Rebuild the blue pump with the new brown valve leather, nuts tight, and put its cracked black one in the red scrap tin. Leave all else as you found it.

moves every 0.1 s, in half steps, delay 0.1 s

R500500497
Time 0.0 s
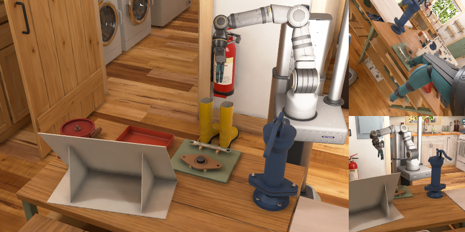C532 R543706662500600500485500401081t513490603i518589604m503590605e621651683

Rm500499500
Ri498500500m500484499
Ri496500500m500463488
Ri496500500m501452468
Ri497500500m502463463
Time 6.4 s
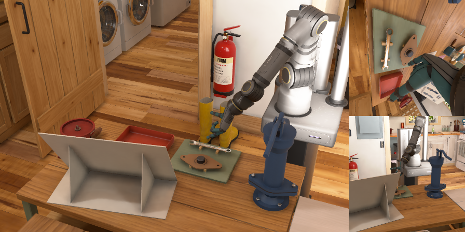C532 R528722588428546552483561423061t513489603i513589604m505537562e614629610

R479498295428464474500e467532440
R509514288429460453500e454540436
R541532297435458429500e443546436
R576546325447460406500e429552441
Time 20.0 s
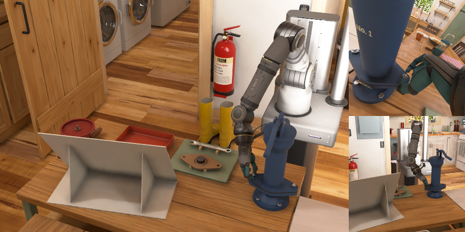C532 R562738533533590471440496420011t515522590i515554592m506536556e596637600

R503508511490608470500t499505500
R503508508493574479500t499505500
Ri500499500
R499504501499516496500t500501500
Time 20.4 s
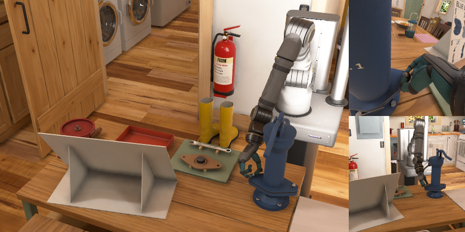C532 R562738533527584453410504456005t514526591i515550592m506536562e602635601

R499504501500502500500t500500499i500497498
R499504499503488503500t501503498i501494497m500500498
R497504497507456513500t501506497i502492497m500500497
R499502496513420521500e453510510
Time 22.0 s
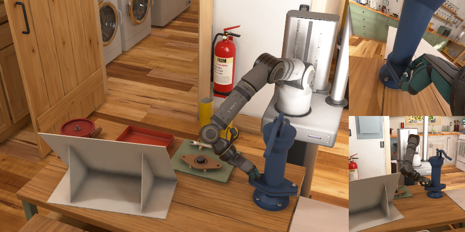C532 R563738534545587520562485423004t517526590i515548592m506538553e577663588

R501504501498470490500t499503499i501497498
R501504501t499499500i500499500
R501504501499492496500t499498501i500501500
R500502500t500497501
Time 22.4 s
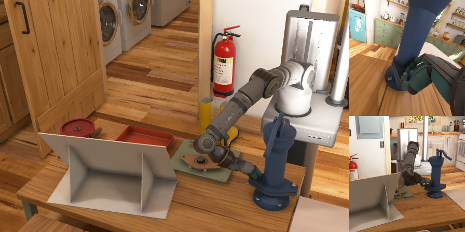C532 R563738534545585528575482436004t517527589i515550592m506538553e573676585

R499502501500518503500t499496501i500502499
R499502501499546513500t499494501i500502499
R497500506500574523500t499493501i500503499
R499500507503600528500t498494502i500502500
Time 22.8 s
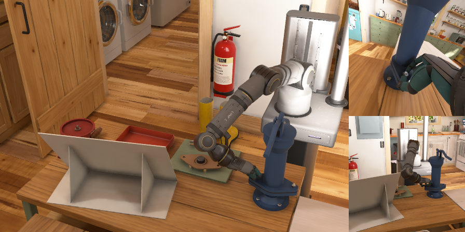C532 R562739534545586523568483428008t517524589i515552591m506538553e574673586

R499500507507622532500t498495502i500501500
R500500508512638525500t498497501
R500502511513648513500
R502502513510652498500
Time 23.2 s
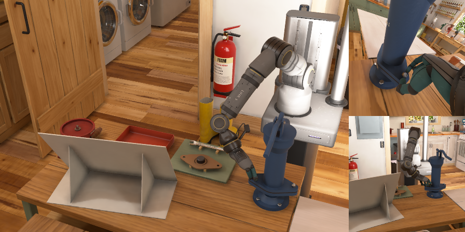C532 R562739533539592498515492401014t515520590i515553591m506538553e583650593

R500502514507654487500
R502504513503650475500t501502500i500501500m500500501
R503506514495646465500t500503500i499500500m500499507e568466510
R503508511491622466500t499505500i500495500m500499509e566482492
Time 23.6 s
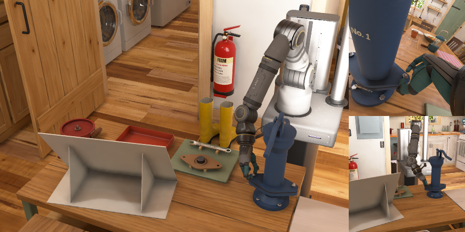C532 R562738533533590471439496420013t515520590i515554591m506538554e594637601

R503506508490590473500t499510500i500495500
R500504506493556485500t500504500i501495500
R499504501496528493500t500503500i500501500
R499504499499510499500t500498500i500499500
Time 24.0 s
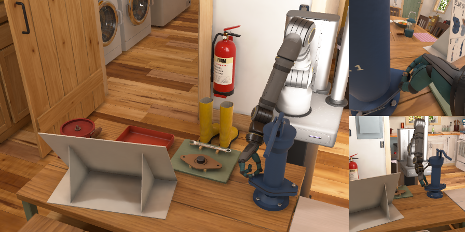C532 R562738534526584452409505458005t515526590i515550591m506537562e603635601

R500504497501498501500t500501498i500496498m500500499
R497502497506472508500t500504497i501493497m500500497
R497502497510438518500t500506497
R499502496513406527500i501492497m500500497
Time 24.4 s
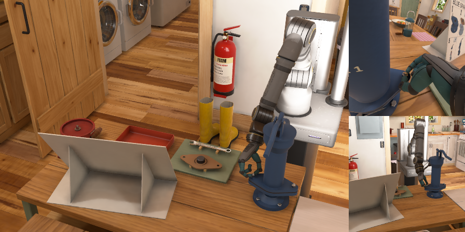C532 R562739534527585455411504454004t515527589i515550591m506537560e603635601

R498502493512386531500m500500497e441518504
R498502493507376530500t501505499
R500502494502370521500m500500497
R501504496500368511500
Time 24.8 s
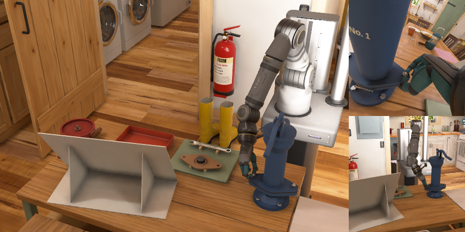C532 R562739534532592476449496414004t514526589i515549591m506537557e595637602

R503504497499368504500
R503504497494368494500m500500498
R503504500490370485500
R503504500490374473500
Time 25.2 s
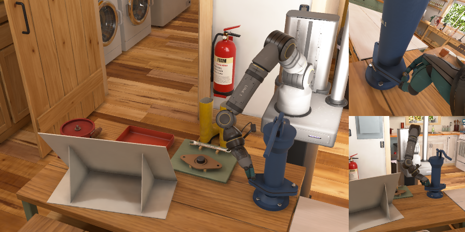C532 R562738533539592502523492403004t515526590i515548591m506537554e583649594

R504506499493380468500m500501499
R504506499497396469500
R504506501500428477500
R504506504500458486500t499504499i501496498
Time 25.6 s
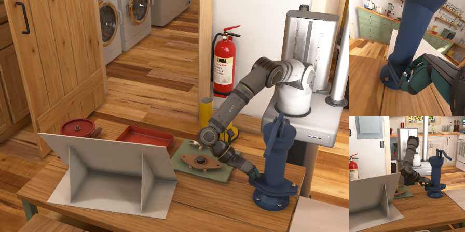C532 R562738533545587522566484427005t517526590i515549592m506538553e575666587

Rt499501500i500499500
R503504506500490494500t499499500i500501500m500499500
R503504503500494497500t499498501i500501500
R503504503500494497500t499497501i500502500
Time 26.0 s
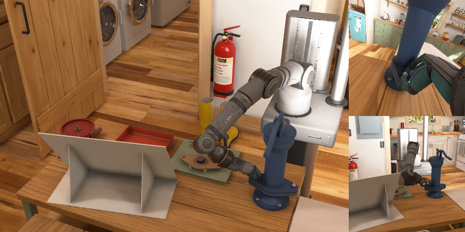C532 R563738534545585528574481436005t517526589i515550592m506537553e573676585

Rt499496501i500502499
Rt499495501i500502499
Rt499495501
Rt499495501
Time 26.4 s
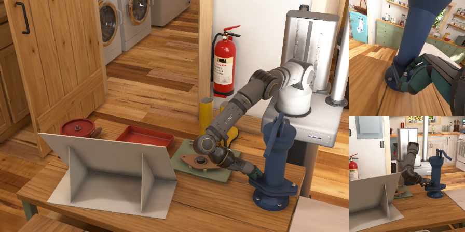C532 R563738534545584528575481437009t517523589i515552591m506537553e573677585

hold
Rt498497501
R499502501500510503500
R497502503500536511500
R497502506500564520500
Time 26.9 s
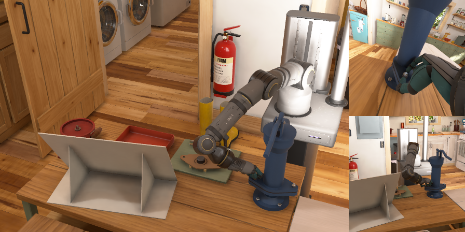C532 R563738534545585528574481435012t516521589i515553591m506537553e573674586

R499502507502590527500
R500500508507612530500
R500502508510632527500
R500502511513644518500t499500501
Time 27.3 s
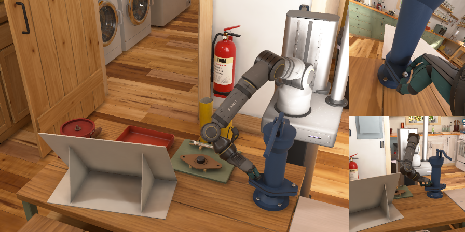C532 R562739533543590511547488412012t515520589i515553591m506537553e579658590

R499502513513650504500
R499502516510652490500
R500504514504652479500t501502501i500502501m500500502
R503506514497648469500t501504500m500500505
